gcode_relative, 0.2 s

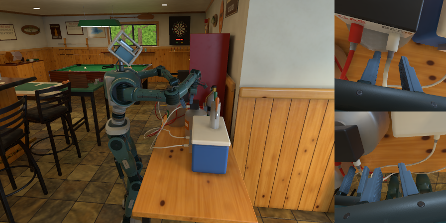R 511 -105 1143, -7 19 -98, -15 -97 -18, 29. L 490 13 1068, 39 -11 -91, -28 -96 -1, 33. Base. Camera 146 -1487 1605, 13 93 -36, 99 -14 -1

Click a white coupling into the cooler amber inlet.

T1 G91 G1 X-31.6 Y-34.7 Z-21.2 A-2.1 B2.5 C-6.7 S29.0
T2 G91 G1 X-8.3 Y-3.2 Z29.3 A-0.4 B-0.5 C-2.0 S0.0
